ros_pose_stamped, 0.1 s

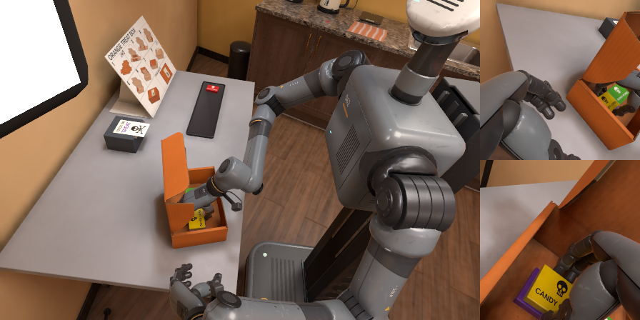R 479 74 32, 0 0 -100, 96 29 0, 46, tips 16 14 124, 26 76 125, 6 76 124, -15 76 121. L 427 278 127, -33 -74 -59, -94 18 29, 60, tips 17 -8 124, 27 -85 125, 6 -85 124, -16 -85 121. Base. Camera 400 525 804, -4 -69 -73, -99 -7 12
right_pose: {position: {x: 0.4789, y: 0.0739, z: 0.0317}, orientation: {x: 0.596, y: 0.803, z: 0.002, w: 0.000}}
right_gripper: {position: 0.0456}
right_thumb: {thumb_x: 0.0159, thumb_y: 0.0138, thumb_z: 0.1236}
right_index: {index_x: 0.0262, index_y: 0.0759, index_z: 0.1247}
right_middle: {middle_x: 0.0056, middle_y: 0.0760, middle_z: 0.1242}
right_ring: {ring_x: -0.0152, ring_y: 0.0758, ring_z: 0.1211}
left_pose: {position: {x: 0.4267, y: 0.2784, z: 0.1272}, orientation: {x: 0.616, y: -0.645, z: 0.173, w: 0.417}}
left_gripper: {position: 0.0603}
left_thumb: {thumb_x: 0.0169, thumb_y: -0.0083, thumb_z: 0.1235}
left_index: {index_x: 0.0270, index_y: -0.0850, index_z: 0.1249}
left_middle: {middle_x: 0.0056, middle_y: -0.0853, middle_z: 0.1244}
left_ring: {ring_x: -0.0160, ring_y: -0.0849, ring_z: 0.1212}
base: {forward: 0.0000, left: 0.0000, turn_left: 0.000}

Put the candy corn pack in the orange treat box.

right_pose: {position: {x: 0.4782, y: 0.0733, z: 0.0296}, orientation: {x: 0.596, y: 0.803, z: 0.003, w: 0.001}}
right_gripper: {position: 0.0310}
right_thumb: {thumb_x: 0.0159, thumb_y: 0.0168, thumb_z: 0.1236}
right_index: {index_x: 0.0262, index_y: 0.0749, index_z: 0.1247}
right_middle: {middle_x: 0.0056, middle_y: 0.0750, middle_z: 0.1242}
right_ring: {ring_x: -0.0152, ring_y: 0.0748, ring_z: 0.1211}
left_pose: {position: {x: 0.4267, y: 0.2783, z: 0.1272}, orientation: {x: 0.616, y: -0.645, z: 0.173, w: 0.417}}
left_gripper: {position: 0.0600}
left_thumb: {thumb_x: 0.0170, thumb_y: -0.0084, thumb_z: 0.1235}
left_index: {index_x: 0.0274, index_y: -0.0853, index_z: 0.1250}
left_ring: {ring_x: -0.0163, ring_y: -0.0850, ring_z: 0.1214}
base: {forward: 0.0001, left: 0.0000, turn_left: 0.000}
